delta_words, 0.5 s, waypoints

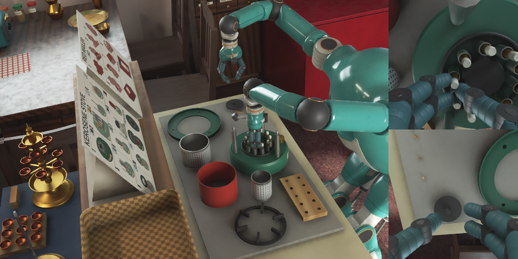R 43 1045 1730, -1 100 1, -98 0 -19, 25, tips 0 -22 146, 12 20 147, -12 20 147. L 107 1124 1388, 1 100 0, 25 0 97, 1, tips 0 10 146, 12 -10 148, -12 -6 146. Base. Camera 1245, -6 60 80, 99 11 0

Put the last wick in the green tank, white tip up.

R right 0 open 1t500500500i500500500m500500500 L up 17 open 13t500505499i500494500m500492500 B500500500
